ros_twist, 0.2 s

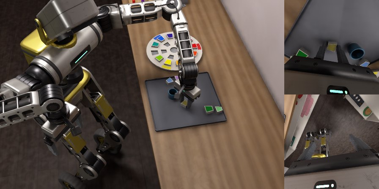R 279 -291 292, 0 0 -100, 0 -100 0, 110. L 471 219 27, 0 0 -100, -96 28 0, 34. Base. Camera 779 -609 1172, -34 52 -78, 85 52 -3

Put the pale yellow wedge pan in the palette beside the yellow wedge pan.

right_twist: {linear: {x: 0.000, y: 0.000, z: 0.000}, angular: {x: 0.00, y: 0.00, z: 0.00}}
right_gripper: {position: 0.110}
left_twist: {linear: {x: 0.000, y: 0.001, z: -0.003}, angular: {x: 0.00, y: 0.00, z: 0.00}}
left_gripper: {position: 0.023}
cmd_vel: {linear: {x: 0.000, y: 0.000}, angular: {z: 0.00}}
